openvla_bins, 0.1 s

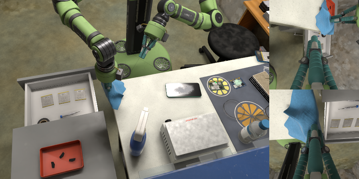R -110 -9 877, -5 53 85, -73 56 -39, 6. L 34 -147 913, -45 89 10, -24 -1 -97, 2. Camera 1051, 5 -51 -86

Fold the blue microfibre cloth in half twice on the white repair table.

128 128 128 128 128 128 18 128 128 128 128 128 128 0
